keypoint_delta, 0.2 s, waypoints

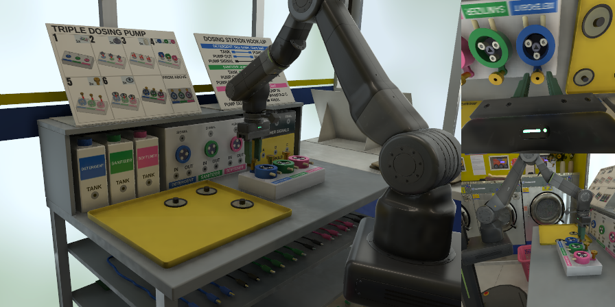R 77 319 1236, 0 100 1, -69 0 -72, 34. Base. Camera 418, 0 24 97, 100 -1 0

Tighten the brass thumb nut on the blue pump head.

R501500501476501512522501486 B500500500
